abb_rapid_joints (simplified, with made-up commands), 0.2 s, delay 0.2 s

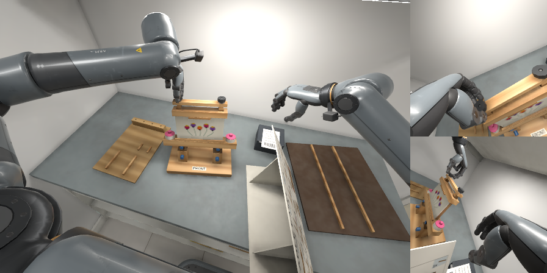R joints 41 52 -32 108 73 -56 -5, 625 -96 297, 15 21 -97, 58 77 26, 34, tips 17 22 123, 26 72 125, 6 73 125, -15 72 121. L joints 67 81 -61 120 69 -82 76, 573 255 328, -17 -4 -98, -93 -33 17, 22, tips 16 -27 124, 25 -67 125, 6 -64 125, -13 -40 67. Torso joints 693. Base. Head 17 49. Camera 125 22 685, 63 19 -75, 29 -96 0
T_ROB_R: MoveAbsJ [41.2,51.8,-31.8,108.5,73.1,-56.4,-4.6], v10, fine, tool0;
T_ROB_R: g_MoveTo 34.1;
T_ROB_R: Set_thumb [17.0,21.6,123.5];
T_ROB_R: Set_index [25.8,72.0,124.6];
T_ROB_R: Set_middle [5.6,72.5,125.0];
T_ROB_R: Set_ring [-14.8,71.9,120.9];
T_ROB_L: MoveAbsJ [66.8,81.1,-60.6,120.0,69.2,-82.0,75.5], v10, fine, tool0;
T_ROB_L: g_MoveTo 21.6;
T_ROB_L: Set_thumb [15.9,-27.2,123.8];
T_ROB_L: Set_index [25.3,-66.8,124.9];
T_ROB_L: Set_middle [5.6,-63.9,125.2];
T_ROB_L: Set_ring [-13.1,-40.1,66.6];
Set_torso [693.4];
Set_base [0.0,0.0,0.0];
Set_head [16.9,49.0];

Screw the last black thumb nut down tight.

T_ROB_R: MoveAbsJ [41.4,51.9,-31.7,108.5,73.2,-56.6,-4.6], v10, fine, tool0;
T_ROB_R: g_MoveTo 34.3;
T_ROB_R: Set_thumb [17.0,20.9,123.5];
T_ROB_R: Set_index [25.6,72.0,124.7];
T_ROB_R: Set_middle [5.6,72.6,125.0];
T_ROB_R: Set_ring [-15.0,72.3,120.9];
T_ROB_L: MoveAbsJ [63.5,86.7,-57.3,118.1,82.0,-65.5,43.5], v150, fine, tool0;
T_ROB_L: g_MoveTo 3.1;
T_ROB_L: Set_thumb [19.4,-50.5,115.3];
T_ROB_L: Set_index [24.2,-52.9,121.3];
T_ROB_L: Set_middle [5.6,-54.5,120.1];
T_ROB_L: Set_ring [-13.1,-40.2,61.8];
Set_torso [691.6];
